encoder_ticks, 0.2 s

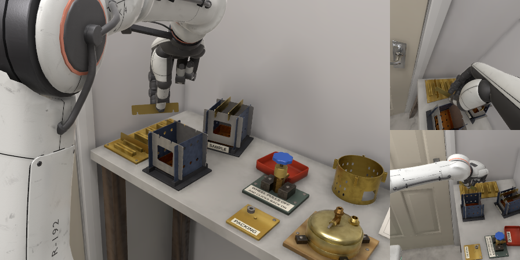R joints -24 6 95 17 53 -56, 569 349 157, -1 12 -99, 62 78 9, 0, tips 21 59 176, 34 76 178, 9 76 177, -14 61 79, -31 59 72. Torso joints 270. Base. Camera -27 -287 523, 67 59 -45, 68 -73 5
1773,2120,3129,2239,2656,1415,0,21,59,176,34,76,178,9,76,177,-14,61,79,-31,59,72,270,0,0,2048

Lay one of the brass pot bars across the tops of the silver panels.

1814,2155,3073,2260,2774,1253,0,24,78,168,31,66,174,8,65,172,-14,61,79,-30,59,72,270,0,0,2048
